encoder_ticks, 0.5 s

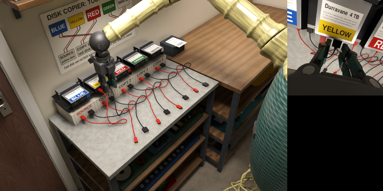R joints 120 29 48 88 -61 -67 68, 837 -164 141, 0 0 -100, -42 -91 0, 33. Torso joints 580. Camera 310 626 861, 31 -69 -65, -93 -35 -7
3414,2376,2593,3051,1355,1282,2825,33,580

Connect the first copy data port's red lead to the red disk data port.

3439,2380,2605,3078,1356,1262,2832,30,579
